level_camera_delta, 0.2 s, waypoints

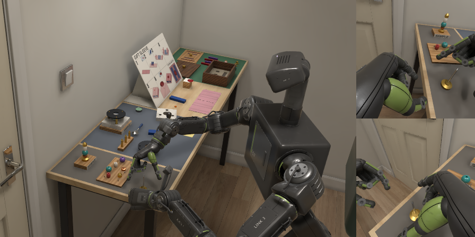R -49 1033 1355, 9 75 -66, -99 1 -13, 72, tips 15 -12 123, 15 106 124, 6 44 74, -10 40 66, -22 38 60. L -48 1045 1254, 5 70 71, 99 3 -10, 23, tips 15 -20 124, 15 -73 125, 6 -43 74, -10 -40 66, -21 -39 59. Base. Camera 1094, 4 49 87, 100 -8 0

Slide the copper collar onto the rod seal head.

R500480510500500500476t500517499i500481496m500500499r500500500l500500500 L501500499500500500499t500500500i499500500m500500501r500500499l501500500 B500500500
